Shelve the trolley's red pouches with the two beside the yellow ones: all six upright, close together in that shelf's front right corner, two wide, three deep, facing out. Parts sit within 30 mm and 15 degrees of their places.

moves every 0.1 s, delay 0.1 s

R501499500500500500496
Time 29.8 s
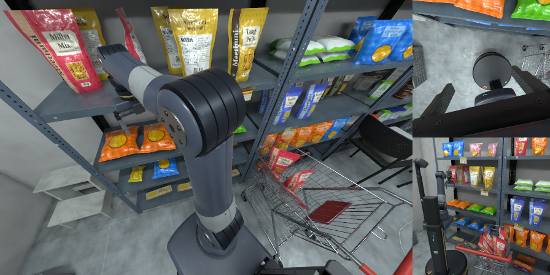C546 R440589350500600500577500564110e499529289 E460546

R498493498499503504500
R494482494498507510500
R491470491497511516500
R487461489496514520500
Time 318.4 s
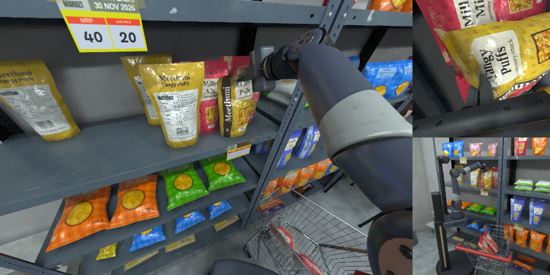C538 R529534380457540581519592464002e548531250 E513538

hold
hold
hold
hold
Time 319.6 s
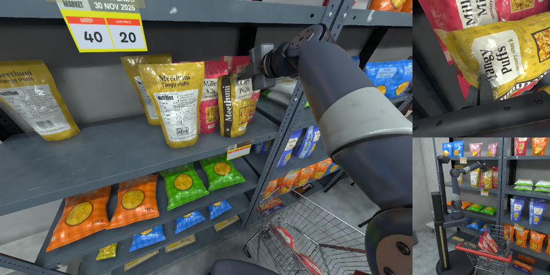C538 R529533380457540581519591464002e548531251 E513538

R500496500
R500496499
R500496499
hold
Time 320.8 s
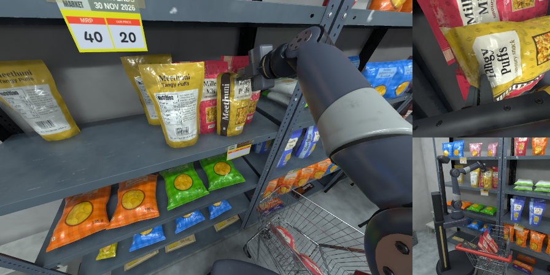C538 R528534381457540581519591464002e548531251 E513538

R501500499
hold
hold
hold
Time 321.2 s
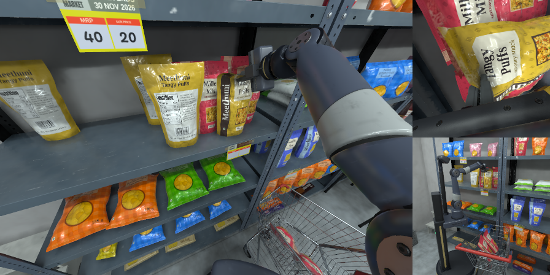C538 R529534381457540581519592464002e548531251 E513538

hold
R501500499
R502500499
hold
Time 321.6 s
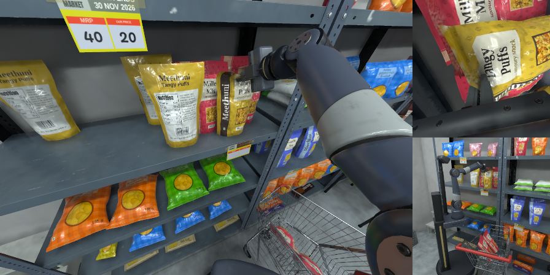C538 R529535381457540581519591464002e548531251 E513538

hold
hold
hold
hold
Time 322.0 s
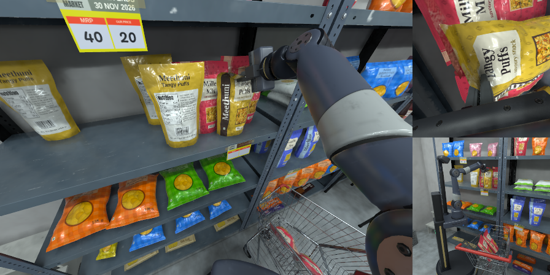C538 R529534381457540581519591464002e548531251 E513538

hold
hold
hold
hold
hold
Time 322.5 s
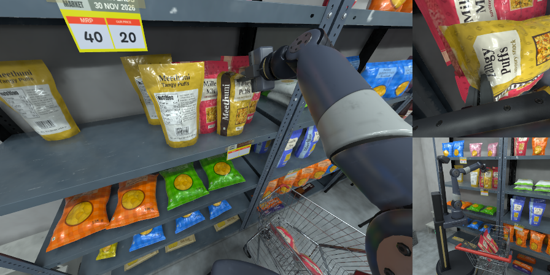C538 R529534381457540581519591464002e548531251 E513538

hold
hold
hold
hold
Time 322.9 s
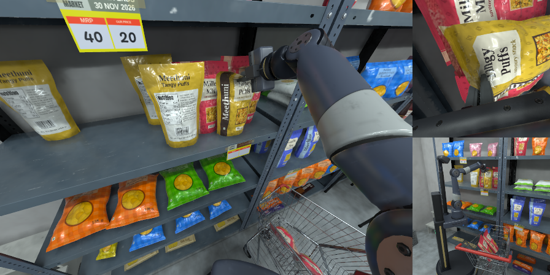C538 R529534381457540581519591464002e548531251 E513538

hold
hold
hold
hold
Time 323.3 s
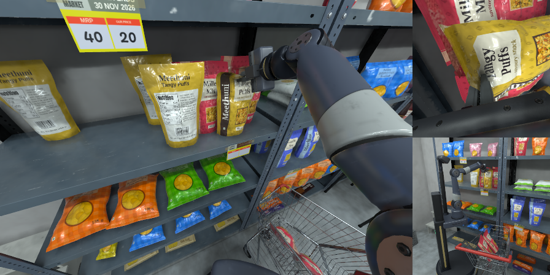C538 R529534381457540581519591464002e548531251 E513538

hold
hold
hold
hold
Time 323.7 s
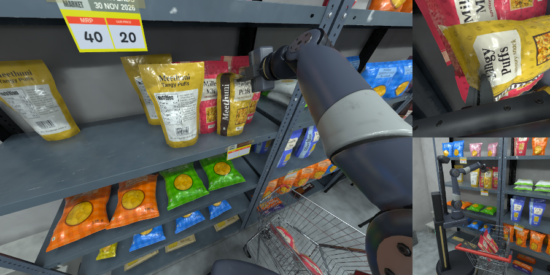C538 R529534381457540581519592464002e548531251 E513538

hold
hold
hold
hold
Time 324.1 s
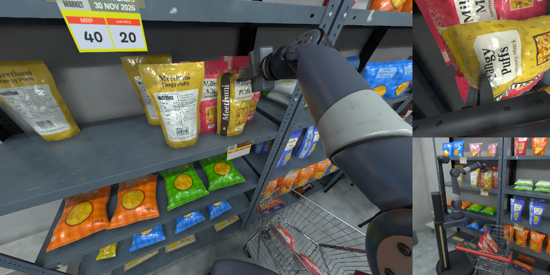C538 R529534381457540581519592464002e548531251 E513538

hold
hold
hold
hold
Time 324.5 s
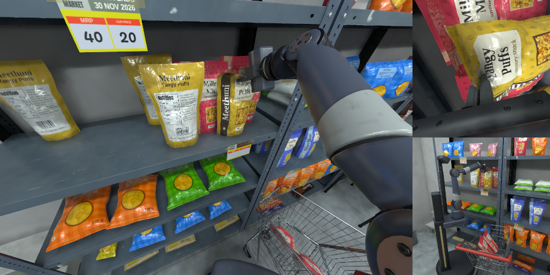C538 R529534381457540581519592464002e548531251 E513538

hold
hold
hold
hold
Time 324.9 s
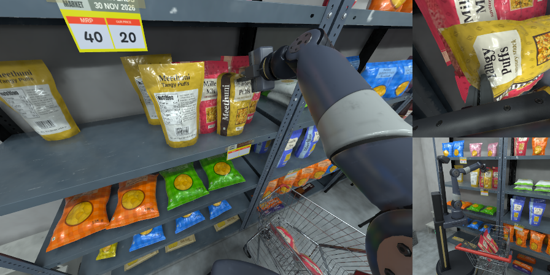C538 R529534381457540581519592464002e548531251 E513538

hold
hold
hold
hold
hold
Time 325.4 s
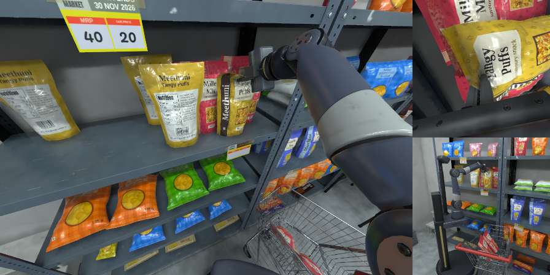C538 R529534381457540581519592464002e548531251 E513538

hold
hold
hold
hold
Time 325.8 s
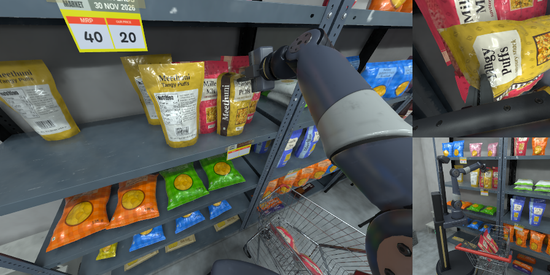C538 R529534381457540581519592464002e548531251 E513538

hold
hold
hold
hold
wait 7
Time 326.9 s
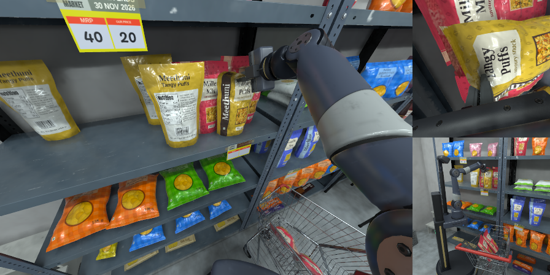C538 R529535381457540581519591464002e548531251 E513538

hold
hold
hold
hold
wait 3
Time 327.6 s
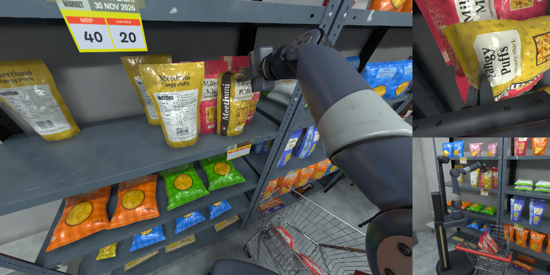C538 R529535381457540581519591464002e548531251 E513538

hold
hold
hold
hold
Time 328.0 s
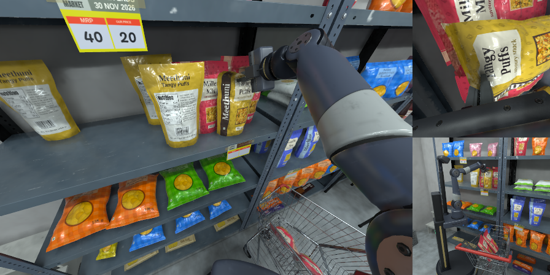C538 R529535381457540581519591464002e548531251 E513538

hold
hold
hold
hold
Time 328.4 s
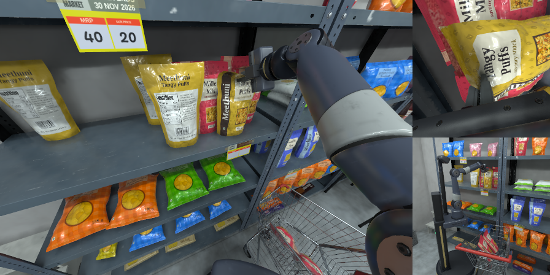C538 R529535381457540581519592464002e548531251 E513538

R501498499500497500500
R501497500500495500500
R501497501500494500500
R501497500501493500500
